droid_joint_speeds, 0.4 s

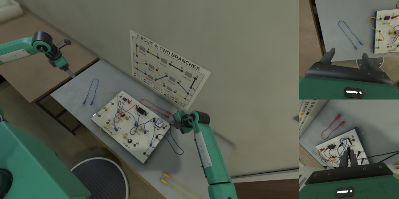R joints 86 51 -92 93 -69 68 52, 619 -220 144, -4 47 -88, -29 -85 -44, 9. L joints 77 83 -63 122 -88 94 -156, 467 423 256, 17 -5 -98, -25 -97 0, 90. Torso joints 601. Base. Camera 262 -276 898, 45 28 -84, 61 -79 6

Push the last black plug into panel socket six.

[0.09, -0.43, -0.21, -0.58, 0.45, 0.60, 0.66, 1.00, 0.01, -0.02, 0.06, -0.01, 0.03, 0.06, 0.00, 0.18, -0.024, 0.000, 0.000, 0.000]
